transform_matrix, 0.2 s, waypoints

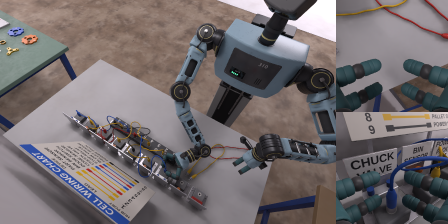R 601 -123 69, 84 -52 -14, -52 -85 0, 27, tips 19 -21 109, 19 22 109, -19 21 109, -19 -22 109. L 401 179 154, -1 0 -100, -86 51 1, 25, tips 19 21 109, 19 -20 109, -19 -21 109, -19 20 109. Base. Camera 806 -29 930, -49 -24 -84, -52 85 6
right matrix: 0.122 -0.522 0.844 0.601 -0.070 -0.853 -0.517 -0.123 0.990 0.004 -0.141 0.069; gripper: 0.027; thumb: 0.019 -0.021 0.109; index: 0.019 0.022 0.109; middle: -0.019 0.021 0.109; ring: -0.019 -0.022 0.109
left matrix: -0.513 -0.858 -0.008 0.401 -0.858 0.513 0.000 0.179 0.004 0.007 -1.000 0.154; gripper: 0.025; thumb: 0.019 0.021 0.109; index: 0.019 -0.020 0.109; middle: -0.019 -0.021 0.109; ring: -0.019 0.020 0.109
base: 0.000 0.000 0.000

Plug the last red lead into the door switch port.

right matrix: 0.120 -0.523 0.844 0.568 -0.069 -0.852 -0.518 -0.108 0.990 0.004 -0.138 0.079; gripper: 0.025; index: 0.019 0.021 0.109; middle: -0.019 0.022 0.109; ring: -0.019 -0.021 0.109
left matrix: -0.513 -0.858 -0.011 0.401 -0.858 0.513 0.002 0.179 0.004 0.011 -1.000 0.154; thumb: 0.019 0.020 0.109; index: 0.019 -0.021 0.109
